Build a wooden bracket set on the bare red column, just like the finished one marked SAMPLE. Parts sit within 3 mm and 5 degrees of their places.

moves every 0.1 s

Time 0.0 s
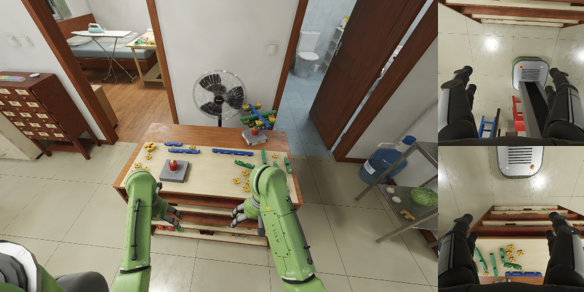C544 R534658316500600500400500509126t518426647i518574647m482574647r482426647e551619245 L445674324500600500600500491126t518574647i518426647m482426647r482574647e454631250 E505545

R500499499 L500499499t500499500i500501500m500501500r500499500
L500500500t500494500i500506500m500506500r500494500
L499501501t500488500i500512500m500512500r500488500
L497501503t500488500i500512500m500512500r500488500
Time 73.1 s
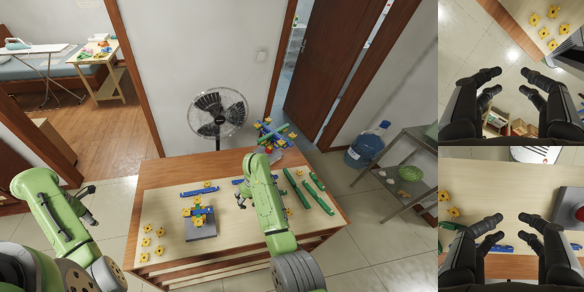C544 R536679346500600500404500472025t519479646i518521647m482520647r482479647e547627270 L384660316500600500579500438031t518524646i518477646m482476647r482524646e437620264 E505545

R537516498500482500500
R537516498500482499500
R538515499501481499500
R538514500501481500500
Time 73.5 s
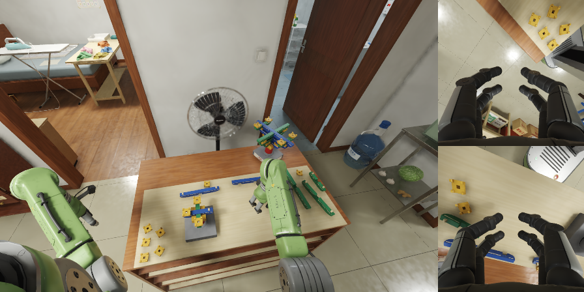C544 R552686345500600500416500446025t519479646i518521647m482520647r482479647e552628268 L384660316500600500579500438031t518524646i518477646m482476647r482524646e437620264 E505545

R538514501500481500500
R538514502500482500500
R539513502501482499500
R539512502501481499500
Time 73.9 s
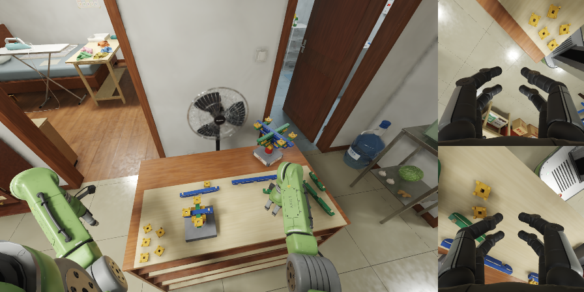C544 R569693346500600500434500425025t519479646i518521647m482520647r482479647e557629270 L384660316500600500579500438031t518524646i518477646m482476647r482524646e437620264 E505545

R538511502501481500500
R537511502501483500500
R536511502500486499500
R529509502500490499500
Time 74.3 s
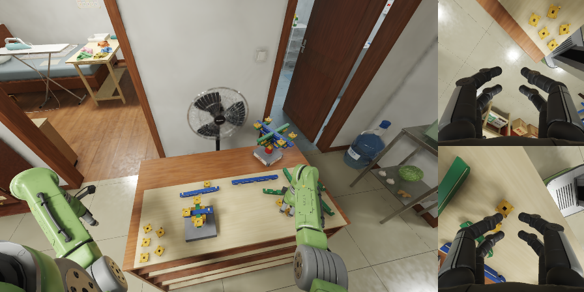C544 R584698348500600499453499412025t519479646i518521647m482520647r482479647e562628274 L384660316500600500579500438031t518524646i518477646m482476647r482524646e437620264 E505545

R520507502
R512504501
R504501499
hold
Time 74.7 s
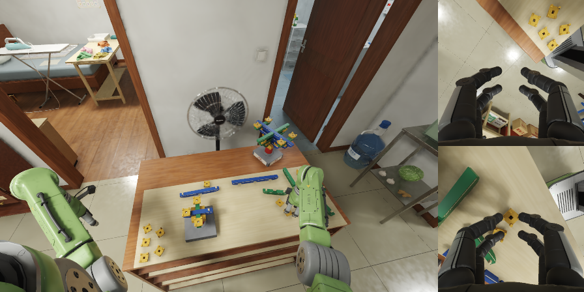C544 R588700348500600500455500411025t519479646i518521647m482520647r482479647e564628275 L384660316500600500579500438031t518524646i518477646m482476647r482524646e437620264 E505545

hold
hold
hold
hold
R500499500
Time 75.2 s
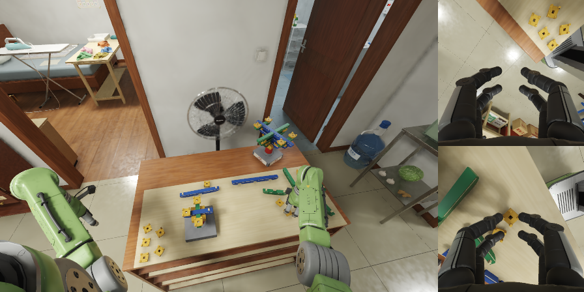C544 R588699348500600500455500411025t519479646i518521647m482520647r482479647e564628275 L384660316500600500579500438031t518524646i518477646m482476647r482524646e437620264 E505545

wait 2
R500500499
hold
R500501499
R500507499
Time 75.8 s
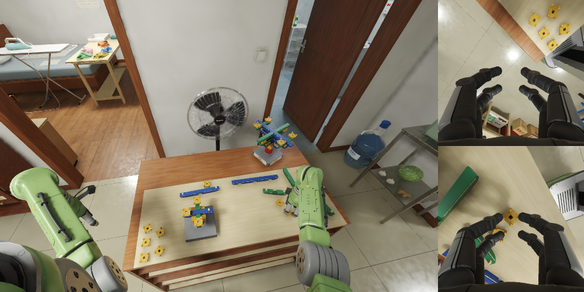C544 R588700348500600500455500411025t519479646i518521647m482520647r482479647e564628275 L384660316500600500579500438031t518524646i518477646m482476647r482524646e437620264 E505545

R501514499
R501518499
R501519498501500501500
R501515499
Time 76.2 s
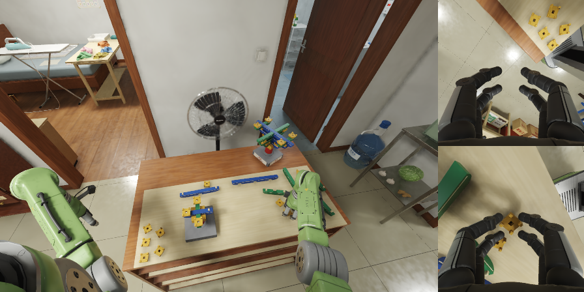C544 R589708348499600500455500411025t519479646i518521647m482520647r482479647e565630276 L384660316500600500579500438031t518524646i518477646m482476647r482524646e437620264 E505545

R500511499
R500505499
hold
hold
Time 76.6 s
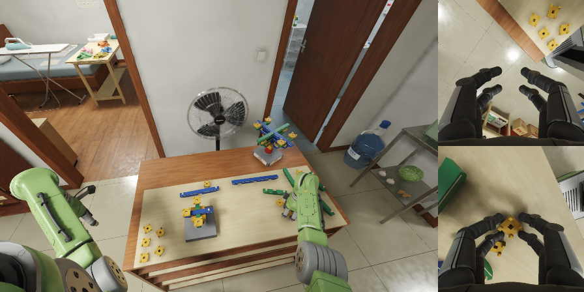C544 R588710348499600500455500411025t519479646i518521647m482520647r482479647e565631276 L384660316500600500579500438031t518524646i518477646m482476647r482524646e437620264 E505545

Rt500502500i500497500m500497500r500503500
Rt500504500i500495500m500495500r500505500
Ri500495500m500495500r500505500
Rt500504500i500495500m500495500r500506500
Rt500504500i500495500m500495500r500506500
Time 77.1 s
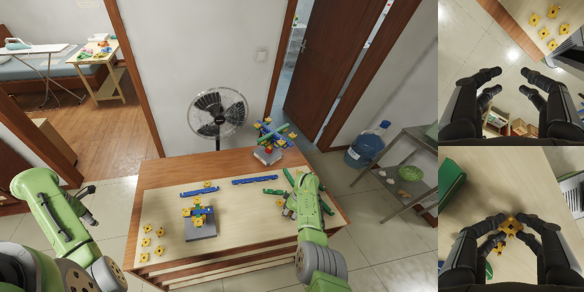C544 R588710348499600500455500411016t519483646i518516647m482516647r482484647e565631276 L384660316500600500579500438031t518524646i518477646m482476647r482524646e437620264 E505545

Rt500504501i500495500m500495500r500506500
Rt500504501i500498500m500494500r500501500
Rt500501499i500496498m500496498r500504498
Rt500504497i500491496m500492496r500509496
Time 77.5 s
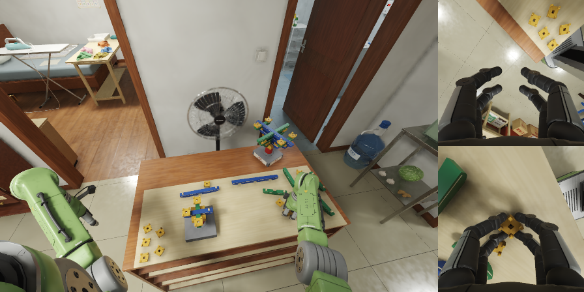C544 R588710348499600500455500411012t519486647i518514647m482513647r482486647e565631276 L384660316500600500579500438031t518524646i518477646m482476647r482524646e437620264 E505545

Rt500506496i500489495m500490495r500513495
Rm500492496r500511495
Rt499506498i500491497m500493497r500510496
hold
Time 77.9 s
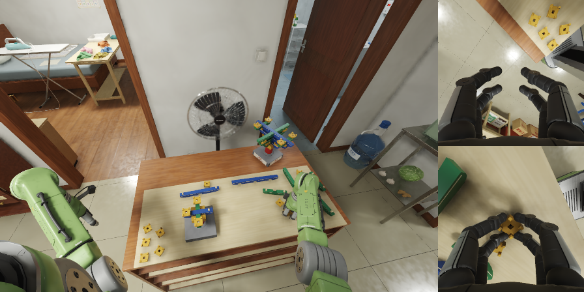C544 R588710348499600500455500411010t519486646i518512646m482511646r482489646e565631276 L384660316500600500579500438031t518524646i518477646m482476647r482524646e437620264 E505545

hold
R500492499
R500485499
R498481499
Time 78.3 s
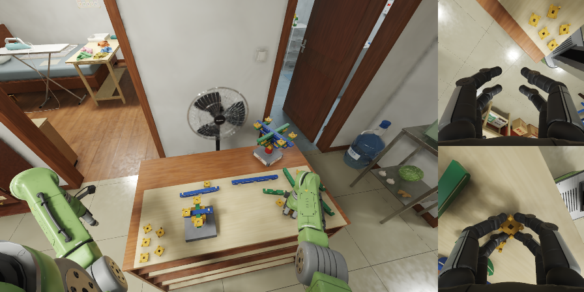C544 R588707348500600501455500411010t519486646i518513646m482511646r482489646e564630276 L384660316500600500579500438031t518524646i518477646m482476647r482524646e437620264 E505545

R493481497
R481483496500501500500
R467486494499502500500
R457484493499502500500
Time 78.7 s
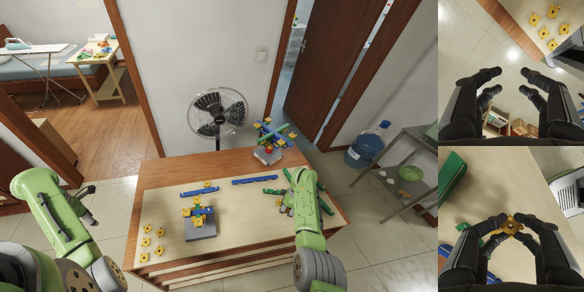C544 R580700347500600501454500411010t519486646i518513646m482511646r482489646e561630272 L384660316500600500579500438031t518524646i518477646m482476647r482524646e437620264 E505545

R451481494500503500500
R450477495500503500500
R451474496499503501500
R452472498499503501500
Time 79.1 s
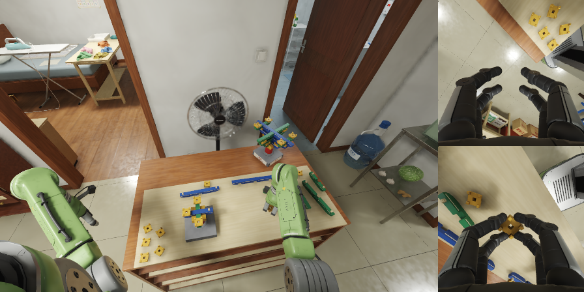C544 R560690345500600501450501413010t519486646i518513646m482511646r482489646e554629268 L384660316500600500579500438031t518524646i518477646m482476647r482524646e437620264 E505545

R453472498499503501500
R453473497500503501500
R452474496500503501500
R450477495499503501500
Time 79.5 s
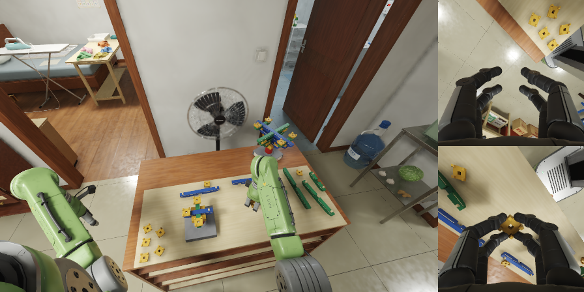C544 R539679344500600501446501416010t519487646i518513646m482511646r482489646e549626268 L384660316500600500579500438031t518524646i518477646m482476647r482524646e437620264 E505545

R449480494499503501500
R448484492
R448487491500502501500
R448491491500503500500
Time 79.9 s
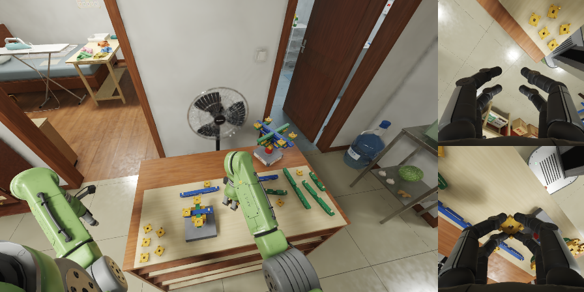C544 R516671342500600501443501418010t519487646i518513646m482511646r482489646e542624270 L384660316500600500579500438031t518524646i518477646m482476647r482524646e437620264 E505545

R450494490500503500500
R456497490500503501500
R464499491
R475502493
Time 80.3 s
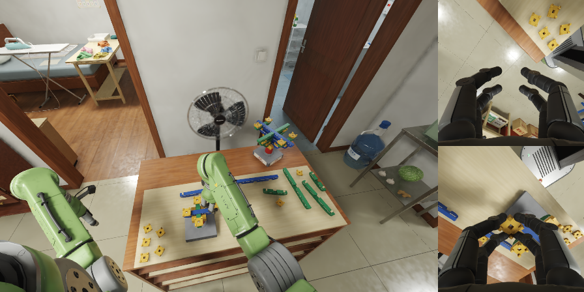C544 R496670338501600500440501420010t519487646i518513646m482511646r482489646e534623272 L384660316500600500579500438031t518524646i518477646m482476647r482524646e438620264 E505545

R485503495
R494502497t500506497i500490496m500494498r500508497
Re500484500
R501500499
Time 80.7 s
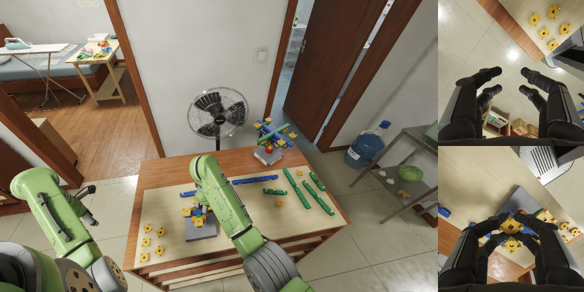C544 R492671337500600500440500420010t519487646i518513646m482511646r482489646e532623273 L384660316500600500579500438031t518524646i518477646m482476647r482524646e437620264 E505545

Re500484500
hold
hold
R502501499499501502500
R502504499498501503500
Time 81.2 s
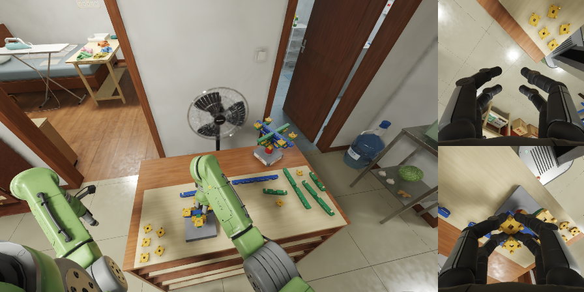C544 R492672337499600500439499420010t519487645i518513646m482511646r482489646e532624273 L384660316500600500579500438031t518524646i518477646m482476647r482524646e437620264 E505545

R502509499
R502511499
R501509499
R501505499
